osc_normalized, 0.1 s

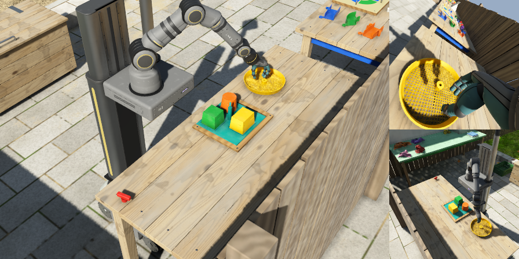R 345 456 72, -2 0 -100, 53 85 -1, 32, tips 13 17 105, 18 62 105, 4 61 105. Base. Camera 1181 -1033 1335, -46 56 -69, 78 63 -2

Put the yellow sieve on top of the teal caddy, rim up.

[0.005, 0.056, -0.033, -0.001, 0.000, -0.017, 0.20, 0.000, 0.000, 0.000, 0.000, 0.000, 0.000, 0.000, 0.000, 0.000, 0.000, 0.000, 0.000]
